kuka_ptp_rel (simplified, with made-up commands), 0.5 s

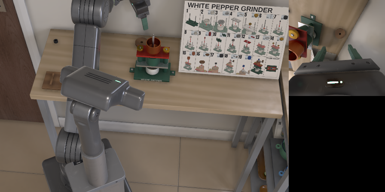R joints 34 49 57 -9 71 62, 543 -437 163, -2 -16 -99, 100 -6 -1, 73. Torso joints 467. Base. Camera -630 86 1372, 54 -25 -80, -41 -91 1

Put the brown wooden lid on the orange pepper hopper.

PTP_REL {A1 -0.52, A2 7.21, A3 1.70, A4 -1.30, A5 -9.60, A6 -1.05}
